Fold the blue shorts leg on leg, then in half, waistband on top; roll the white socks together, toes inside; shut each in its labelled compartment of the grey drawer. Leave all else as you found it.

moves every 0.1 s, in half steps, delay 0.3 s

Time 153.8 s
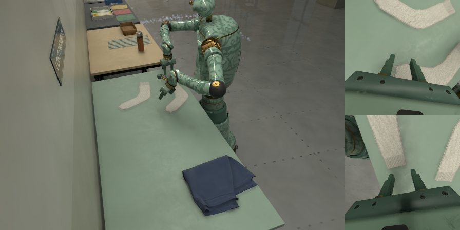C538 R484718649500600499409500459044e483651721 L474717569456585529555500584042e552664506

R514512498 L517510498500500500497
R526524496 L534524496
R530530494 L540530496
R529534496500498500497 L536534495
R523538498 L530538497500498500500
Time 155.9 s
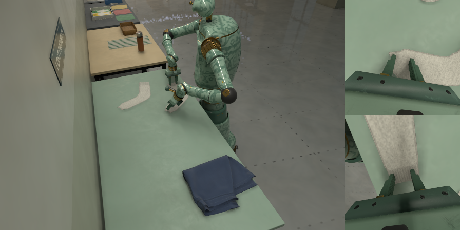C538 R493740648500600500409500458041e485667717 L485739568455585528553500585036e570680514

R501504499 L501504501
R503504500 L500504500
R501506501 L500504500
L500504500
R501504501 L500506500
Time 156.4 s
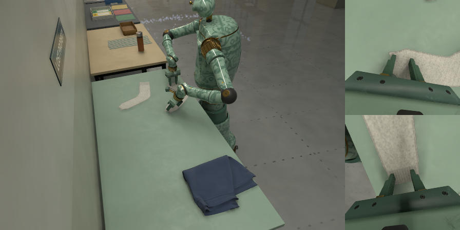C538 R492741648500600500409500458041e486668717 L486740568455585528553500585036e570681514

L500506500500500500500
R500504500500500500500
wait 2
R501504501500500500492 L501506499500500500494
L501504499
L500504500499500499500
R500504500
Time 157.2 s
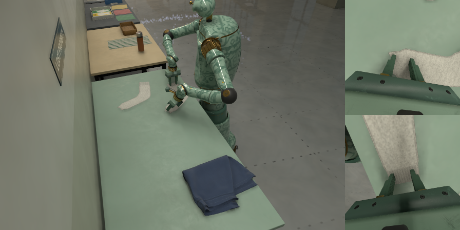C538 R492742648500600500409500458041e486668717 L486741568455585529554500584036e570681514

R500504500500500500495 L500504500499500499495
hold
L500506497
hold
R500506500501500499493 L500504497500500500494
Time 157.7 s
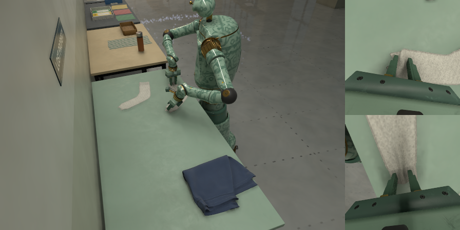C538 R492742648500600500409499458029e486668717 L486741568455585529554500584025e570681514

hold
R500504500500500500500
hold
R501504501500500500495 L500506500499498499495
hold
R500504500 L501504499
hold
